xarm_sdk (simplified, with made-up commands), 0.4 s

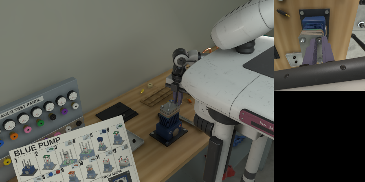R 495 -110 1010, 0 1 -100, -98 -22 -1, 12. Base. Camera -176 713 1751, 64 -55 -54, -67 -74 -3
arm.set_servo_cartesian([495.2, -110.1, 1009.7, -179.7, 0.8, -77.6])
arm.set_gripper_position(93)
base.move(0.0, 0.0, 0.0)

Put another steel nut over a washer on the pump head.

arm.set_servo_cartesian([494.2, -110.3, 1007.6, -180.3, 0.5, -130.5])
arm.set_gripper_position(65)
base.move(0.1, 0.0, 0.0)
